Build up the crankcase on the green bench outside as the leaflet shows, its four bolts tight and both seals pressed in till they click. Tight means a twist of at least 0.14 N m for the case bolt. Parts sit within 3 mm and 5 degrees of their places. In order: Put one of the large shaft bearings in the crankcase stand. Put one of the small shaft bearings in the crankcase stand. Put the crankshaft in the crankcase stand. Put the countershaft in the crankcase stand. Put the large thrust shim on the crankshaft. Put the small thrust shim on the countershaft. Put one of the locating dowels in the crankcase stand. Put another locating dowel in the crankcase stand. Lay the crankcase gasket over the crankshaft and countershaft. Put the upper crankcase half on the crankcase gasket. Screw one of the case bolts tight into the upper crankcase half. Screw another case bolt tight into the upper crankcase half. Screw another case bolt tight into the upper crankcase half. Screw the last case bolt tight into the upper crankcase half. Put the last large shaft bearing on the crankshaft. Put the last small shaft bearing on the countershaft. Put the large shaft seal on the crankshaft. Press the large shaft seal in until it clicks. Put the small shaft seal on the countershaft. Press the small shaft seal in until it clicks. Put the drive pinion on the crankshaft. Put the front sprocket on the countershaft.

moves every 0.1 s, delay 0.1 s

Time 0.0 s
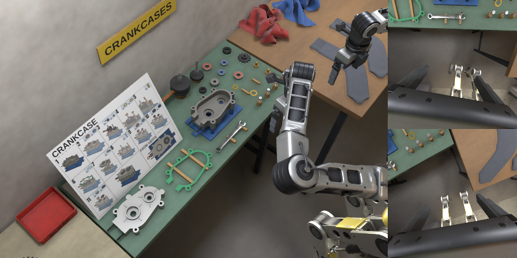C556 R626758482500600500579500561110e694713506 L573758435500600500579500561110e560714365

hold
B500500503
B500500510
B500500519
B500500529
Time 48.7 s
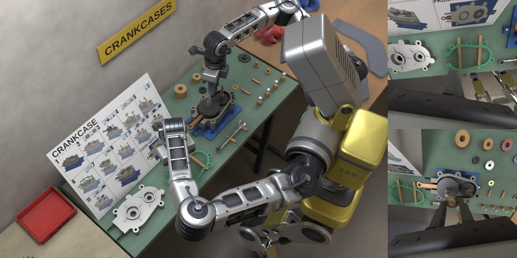C556 R516774479501600500535500594030e574723522 L487789411500600500586500551000e501725342

R498512498
R500507500
hold
hold
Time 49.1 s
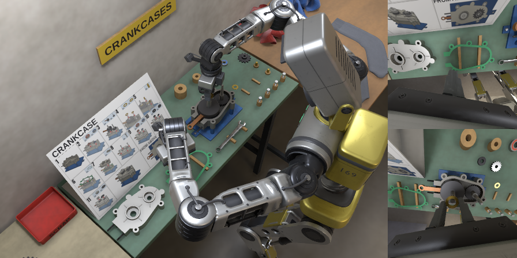C556 R514779477500600500535500594030e571725521 L487789412500600500586500551000e501725342

hold
R501500500
hold
R500500500
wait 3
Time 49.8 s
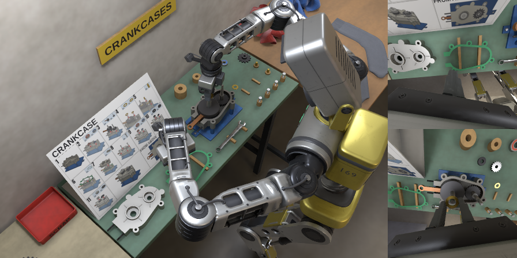C556 R514779477500600500535500594030e572726521 L487789412500600500586500551000e501725342

R501501500501500504500
R501502499502500508500
R501506500502501506500
R501511500
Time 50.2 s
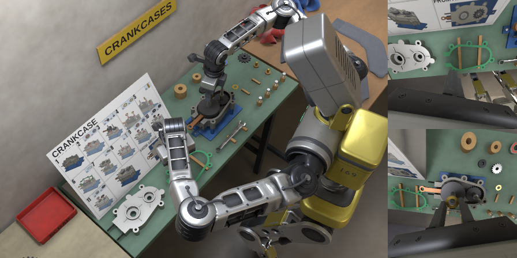C556 R514780477493600502535501594030e573725522 L487789412500600500586500551000e501725342

R500514500
R500513500
R500511500e500501500
R500510500e500501500
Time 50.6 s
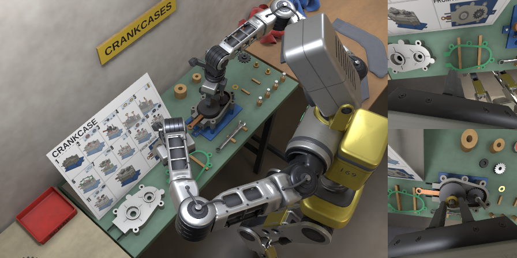C556 R514786477492600502536501593030e573728523 L487789412500600500586500551000e501725342

R500510500
R500513500
R500514500
R500513500
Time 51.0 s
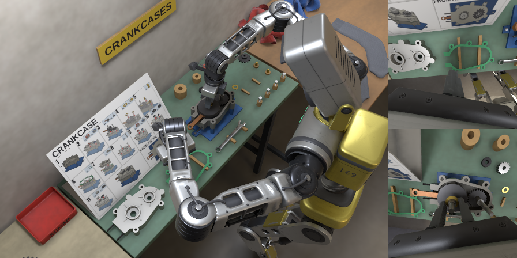C556 R514791477492600502536501593030e573729523 L487789412500600500586500551000e501725342

R500510500
R500506499
R500503500
R500501500
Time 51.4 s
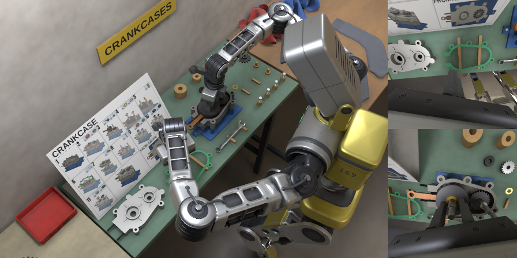C556 R514795477492600502536501593030e572732523 L487789412500600500586500551000e501725342

hold
hold
R500500500500500500509
hold
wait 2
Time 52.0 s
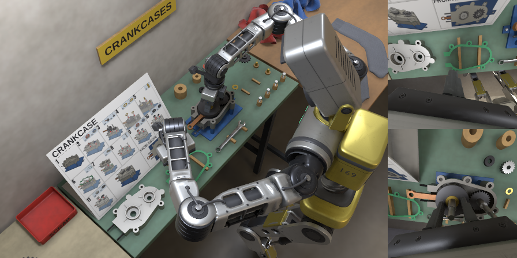C556 R514795477492600502536501593039e572732523 L487789412500600500586500551000e501725342

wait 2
R500495500
R500487500
R500476500
R501467501
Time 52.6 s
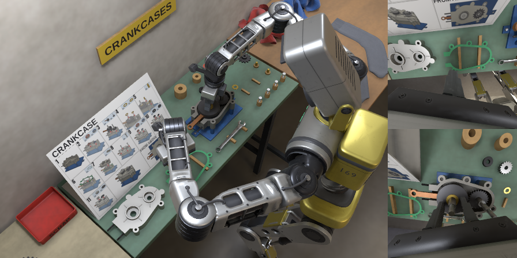C556 R514791477492600502536501593039e573731523 L487789412500600500586500551000e501725342

R503463504500502500500
R506465509499504500500e511480504
R514479521499507499500
R522494534499509498500
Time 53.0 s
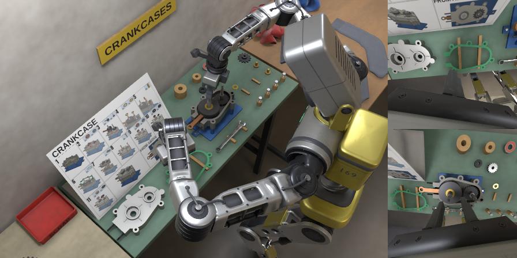C556 R516776480492600502540502592039e576723524 L487789411500600500586500551000e501725342

R526504541499510498500
R527510542499510498500
R527518539499511498500
R524526537499511498500
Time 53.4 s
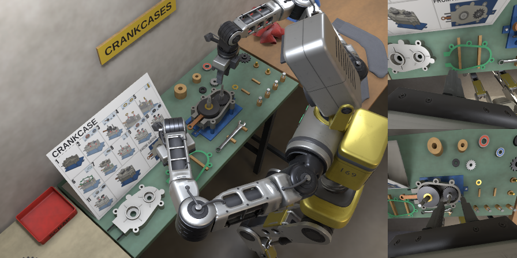C556 R528778498495600501553502585039e590725534 L487789412500600500586500551000e501725342

R520534532499511498500e527513512
R518540527500511499500
R516542523500510499500
R515543522499510498500
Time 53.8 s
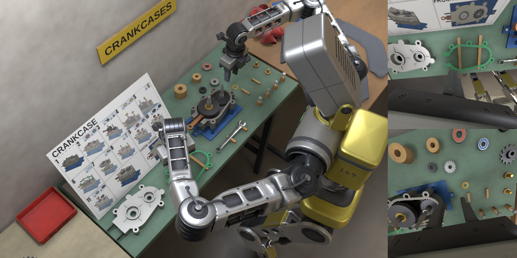C556 R536794511497600500567501574039e602732540 L487789411500600500586500551000e501725342

R513540520500510498500
R510533516500508499500
R507523511500505499500
R505514507500503500500
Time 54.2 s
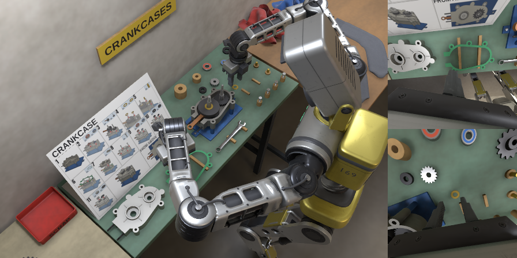C556 R542810519500600500576500565039e608739542 L487789412500600500586500551000e501725342

R502506503500502500500
hold
hold
hold
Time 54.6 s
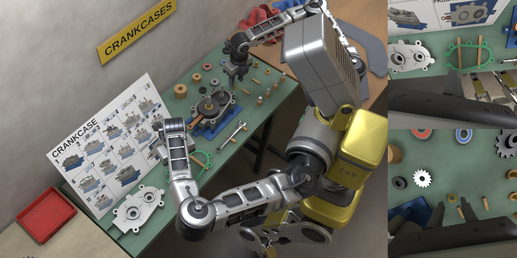C556 R542812520500600500577500563039e609741542 L487789412500600500586500551000e501725342

hold
R500503500
R500507500
R500513500
R500515500
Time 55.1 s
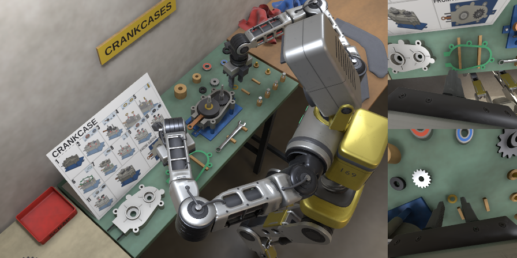C556 R542814520500600500577500563039e609741542 L487789412500600500586500551000e501725342

R500513500
R500509500
Re499498500
hold
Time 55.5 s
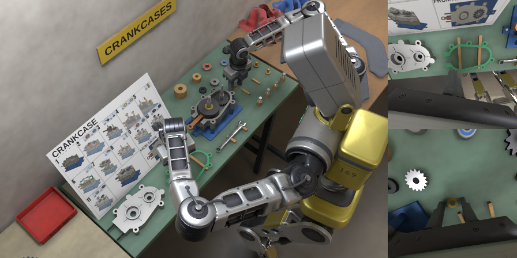C556 R542819520500600500577500563039e608744542 L487789412500600500586500551000e501725342

hold
R500501500500500500483
hold
hold
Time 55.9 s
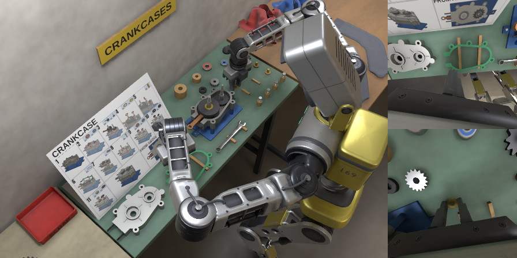C556 R542819520500600500577500563025e608743542 L487789412500600500586500551000e501725342

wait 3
R500496500
R500489500
R498477497
R496468493
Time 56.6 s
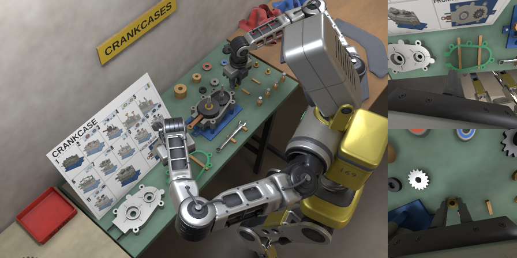C556 R542816520500600500577500563025e608742542 L487789412500600500586500551000e501725342

R492461485
R488458479
R486457476e481479494
R486457475
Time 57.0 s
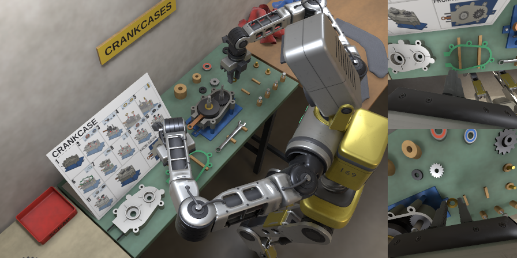C556 R538798513500600500577500563025e605736541 L487789412500600500586500551000e501725342

R486458475
R485460474
R483465471
R483473470
